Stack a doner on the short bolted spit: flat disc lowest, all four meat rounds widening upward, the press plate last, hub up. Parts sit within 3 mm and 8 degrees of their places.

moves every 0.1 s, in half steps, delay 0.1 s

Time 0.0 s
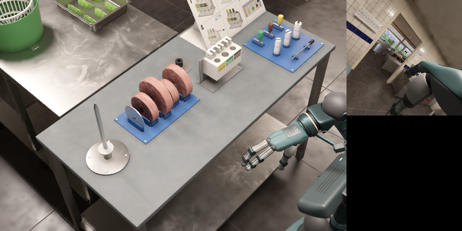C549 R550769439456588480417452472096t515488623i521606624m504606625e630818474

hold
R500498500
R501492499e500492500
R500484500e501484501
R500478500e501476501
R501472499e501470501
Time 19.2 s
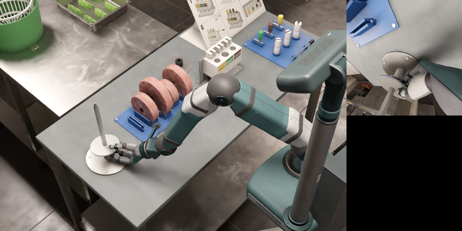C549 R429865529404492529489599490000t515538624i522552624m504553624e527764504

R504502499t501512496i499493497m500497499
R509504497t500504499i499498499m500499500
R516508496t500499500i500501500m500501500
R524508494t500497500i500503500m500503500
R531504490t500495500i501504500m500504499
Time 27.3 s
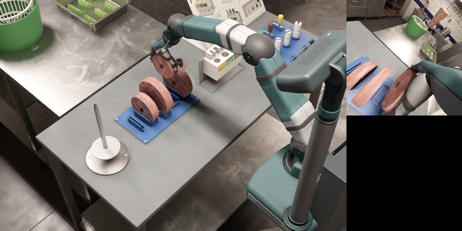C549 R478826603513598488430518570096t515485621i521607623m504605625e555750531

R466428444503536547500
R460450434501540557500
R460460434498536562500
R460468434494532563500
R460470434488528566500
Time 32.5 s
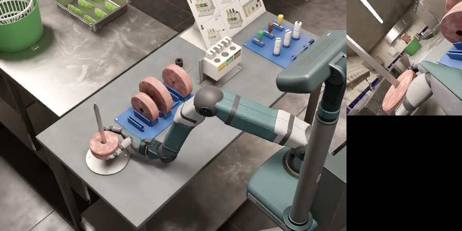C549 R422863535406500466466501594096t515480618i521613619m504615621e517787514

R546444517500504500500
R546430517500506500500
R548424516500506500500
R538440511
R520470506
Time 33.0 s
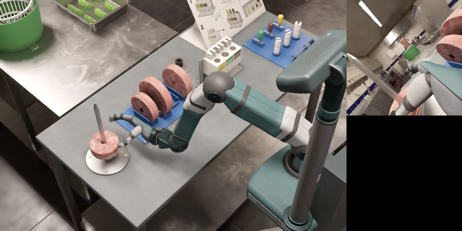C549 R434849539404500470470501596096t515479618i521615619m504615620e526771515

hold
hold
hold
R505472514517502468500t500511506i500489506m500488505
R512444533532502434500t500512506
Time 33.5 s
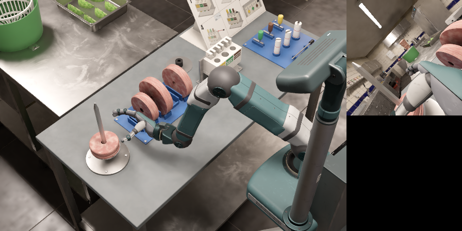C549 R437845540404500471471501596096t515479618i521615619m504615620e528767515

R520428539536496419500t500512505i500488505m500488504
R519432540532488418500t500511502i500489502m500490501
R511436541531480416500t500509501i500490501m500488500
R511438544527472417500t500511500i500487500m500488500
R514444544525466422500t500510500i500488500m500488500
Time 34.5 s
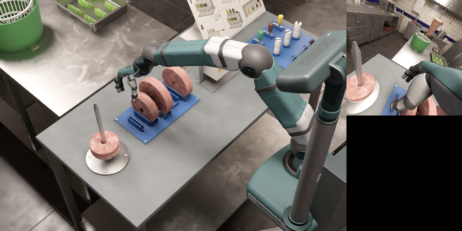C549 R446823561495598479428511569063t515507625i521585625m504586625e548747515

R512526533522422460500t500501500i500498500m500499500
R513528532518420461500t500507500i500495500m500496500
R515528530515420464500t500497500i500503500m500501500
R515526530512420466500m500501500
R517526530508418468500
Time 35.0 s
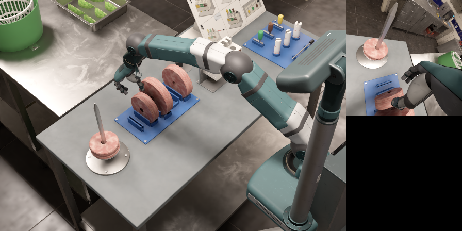C549 R451829570536593510407535512054t515513625i521581625m504583625e537761523

R519528532504416469500
R520528533501416472500
R520526530498420474500
R512514519498448486500
R504506507
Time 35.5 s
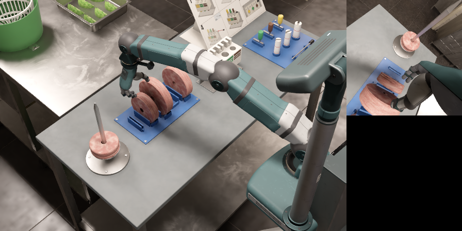C549 R456835579539581543434557451060t515509625i521584625m504584625e529776529

R501500501499498499500
hold
hold
R501530501
R503558500
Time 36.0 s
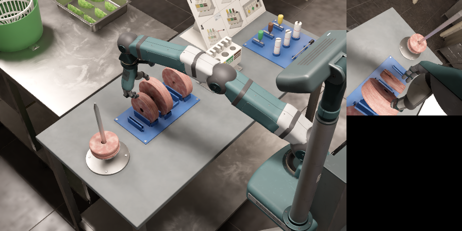C549 R456836581538581546440559445060t515509625i521584625m504584625e528778530

R501574501
R501570501
R503558503
R501546501
R500538500
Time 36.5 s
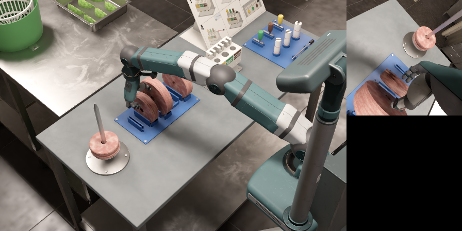C549 R457852581538581545440559445060t515509625i521584625m504584625e527780531

R496530496
R492516491501498501500
R488506487
R490502490500498500500t500501499
hold
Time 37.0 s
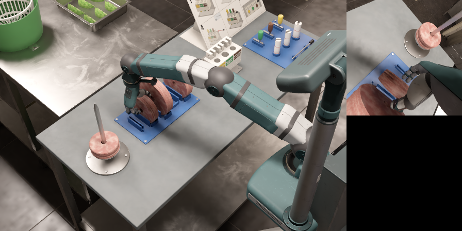C549 R455859580537581546440559445061t515508625i521584625m504584625e526782530

hold
Rt500503500
Rt500502500i500495500m500495500
hold
Ri500495500m500495500
Ri500495500m500495500
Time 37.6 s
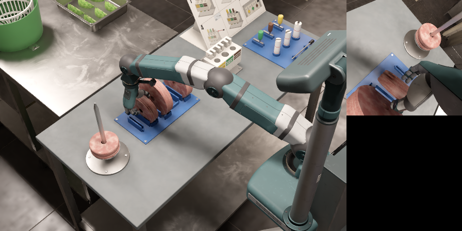C549 R455859579537581546441559445058t515508624i521581625m504581625e526783530

Ri500495500m500495500
Ri500495500m500495500
Ri500495500m500495500
Ri500495500m500495500
Ri500495500m500495500
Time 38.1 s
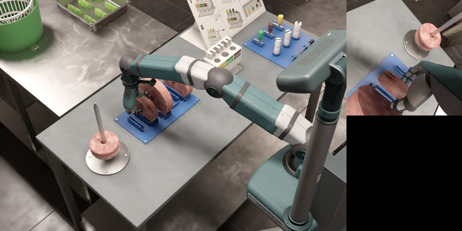C549 R455859579537581546441559445050t515508624i521573625m504573625e526783530

Ri500495500m500495500
Ri500494500m500498500
Rt500509500i500497499m500498499
Rt501521499i499491497m500495498
Rt502531496i499485495m500492497
R501500501t502530495i499483494m500490496
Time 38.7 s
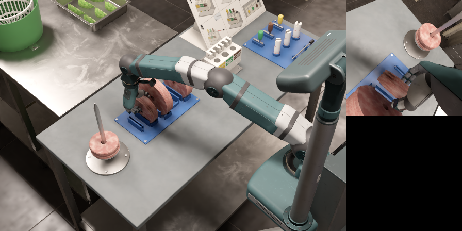C549 R455859579537581546441559445043t515511624i521568625m504570625e526783530

R510496510500502500500
R516488517500504500500t502526496m501489496
R518480519t502524496i500481494m501486495
R514472515t501520497i499478494
R508466509
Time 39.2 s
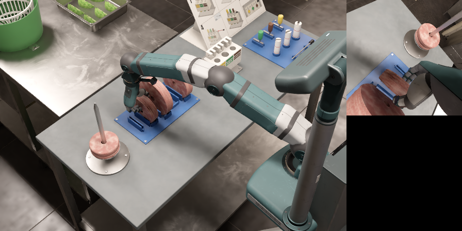C549 R456857580537581546440559445041t516518624i522573625m504575626e527781530

R501466501499500499500
R493468496499498499500
R488470487499496499500
R486468483500496500500
R488460484500492500500
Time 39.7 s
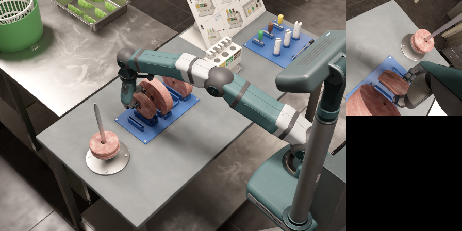C549 R453850577536581547441559444034t516520624i520568625m504568625e526781529

R490444487501476499500t501522494i500479493m500488497
R490428487501458499500t501524494i500481494m500490498
R495410486504442499500
R500406486504434499500
R503414489506430500500
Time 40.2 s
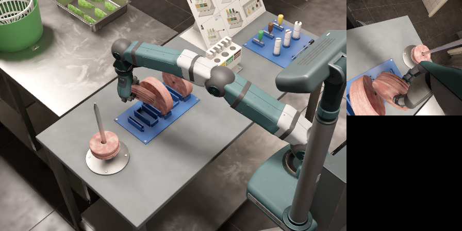C549 R450833574519579558464560429030t516519624i520563625m504563625e526777526

R504426493507430502500
R507432496510430505500
R509436495511430503500
R509438495513428505500
R506440497514430503500
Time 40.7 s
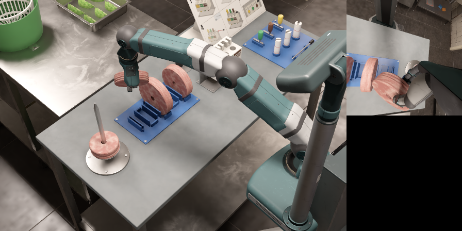C549 R449814572477574563511567426030t516519624i520563625m504563625e534763521

R507440496517432506500
R505442490521434511500
R498452474529444525500
R490468457534456539500t500525493
R486482444537466551500
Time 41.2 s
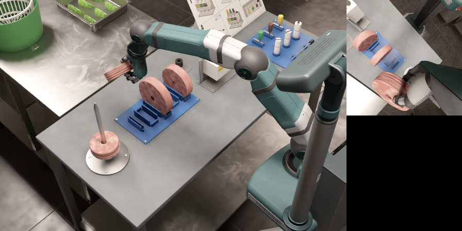C549 R447801568434555551536583456030t516519624i520563625m504563625e547748514

R482490437535474558500
R478496427532478560500
R474498420529478557500
R469500411523480547500
R463504406513480534500
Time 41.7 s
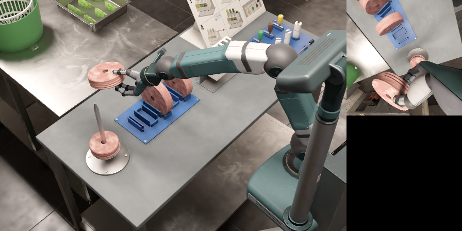C549 R440797550409501541496599489030t515519624i520564625m504564625e564735501

R460508403506482524500
R462508410504484519500
R476504443502490511500
R491500476
hold
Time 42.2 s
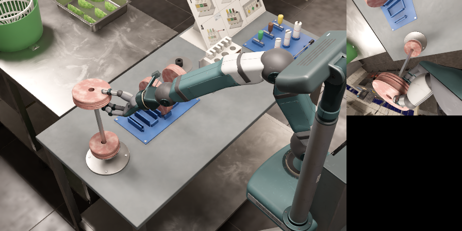C549 R432798530406484529481598492030t515519624i520564625m504564625e562736498

hold
hold
R500496500501500501500
R501506501500500500500
R504524502500500497500
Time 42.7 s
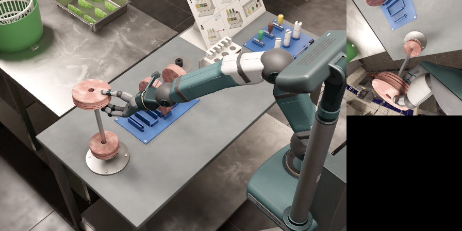C549 R432798530406484529481598492030t515519624i520564625m504564625e562736497

R504540502499500496500
R501546501
R500550500t499525493m500492497
R501560499
R502572496
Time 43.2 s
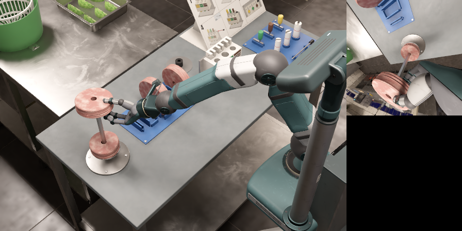C549 R432810530405487529484598491030t515519624i520563625m504564625e557738498

R500588497
R500600500
R500606500
R500598500
R501582499
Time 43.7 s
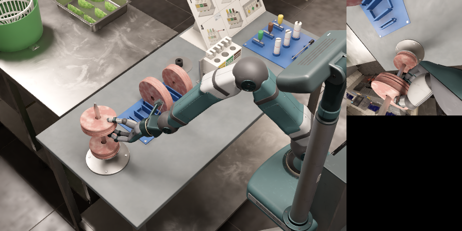C549 R432835530405487529484598491030t513519624i520563625m504564625e545746501

R501554499
R500526500
Rt503525494
hold
hold
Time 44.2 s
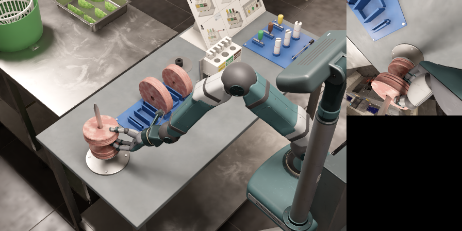C549 R432845530405487529484598491030t513519624i520563625m504564625e537752503

R501498499500500500500t501513498i500491498m500495499
Rt499500500i500499500m500500501
R500498500t500498500i500502500m500502500
Rt500496500i500504500m500504500
Rt501491500i500514500m500509499
Rt501493500i500515499m500512499
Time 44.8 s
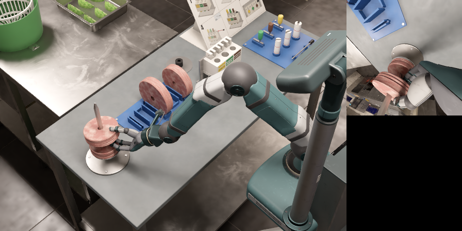C549 R432845529405487529484598491036t513516624i520567626m504568626e537752502

Rt501499500i501514499m500513499
Rt501503500i501504500m501509499
R507504499i501499500
R519512493t501502500i500496500m501499500
R527520491i500494500m500497500
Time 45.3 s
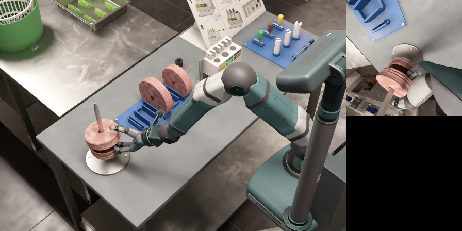C549 R433845529405487529484598491057t515513624i521584625m504586624e537752502

R529526492m500497500
R527526494i500495500m499496500
R526518492i500495500m499496501
R527508491500498500500
R533502491m500497500
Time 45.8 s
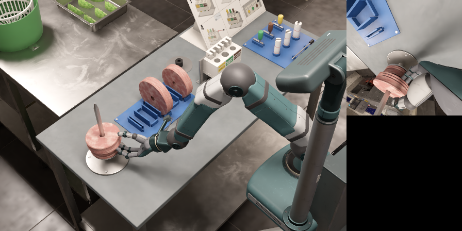C549 R439851527405487529484598491052t515514624i521580625m504582625e537753502

R540480493498500489500
R550446497490504466500i499499500
R555420520480514453500i500502500
R551412554469530452500
R540412583463542455500i500502500
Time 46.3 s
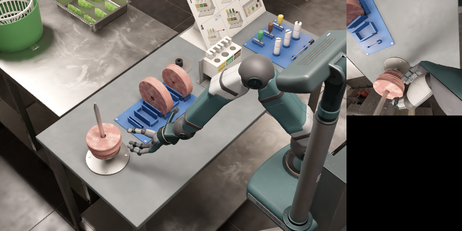C549 R451843527406508532503599484049t515514624i521577625m504579625e552741500

R534414594463550455500
R537418600464556459500
R539426606466562464500
R539444614466570469500
R539464620468576475500
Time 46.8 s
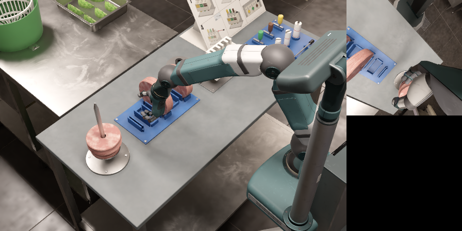C549 R462824551438553558521582447050t515514624i521579625m504579625e561737504

R542484623472582482500
R544502626478586488500
R544512626482586492500
R543516627485586495500
R543520624486586497500
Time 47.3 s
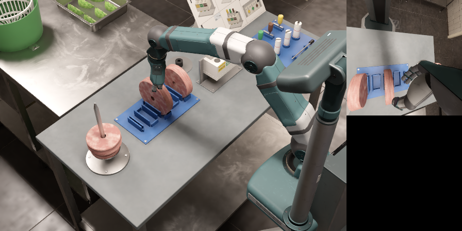C549 R475821582496574567483565426050t515514624i521579625m504579625e551747520

R543524622487582495500
R541532610490564495500
R535546593494542497500
R525542564500522500500
R510522529501508501500
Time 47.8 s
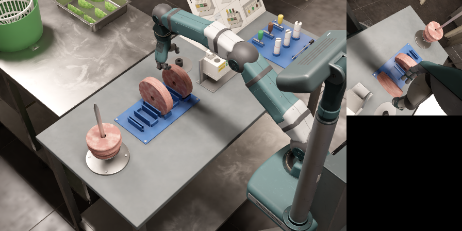C549 R487829611537580548443560444050t515514624i521579625m504579625e544767541

R503504506
hold
hold
R501530501500500500500t500495500i500505500m500505500
R501560501
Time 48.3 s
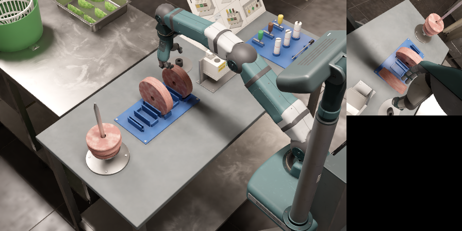C549 R489832614539580547441560446050t515514624i521579625m504579625e544770543

R501574501
R501570501
R503558500
R503544500
R499534499
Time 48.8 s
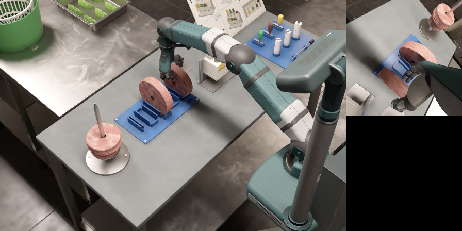C549 R489848615539580547441560446059t515509624i521584625m504584625e543773545

R496528496
R490516490500498500500
R486506485
R489500488500498500500
R496500496t500502500
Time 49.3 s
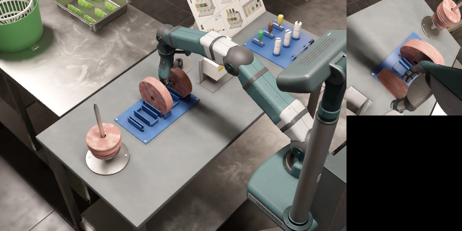C549 R488854613538580547441560446061t515508624i521584625m504584625e542774545

hold
hold
Ri500495500m500495500
hold
Ri500495500m500495500
Ri500495500m500495500
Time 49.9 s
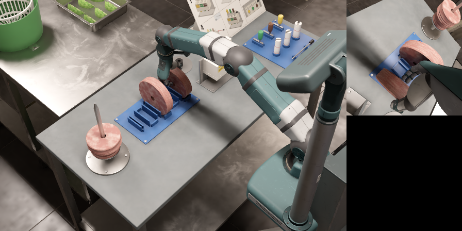C549 R487854612538580547441560446057t515508624i521580625m504580625e542774544

Ri500495500m500495500
Ri500495500m500495500
Ri500495500m500496500
Ri500495500m500496500
Ri500495500m500496500
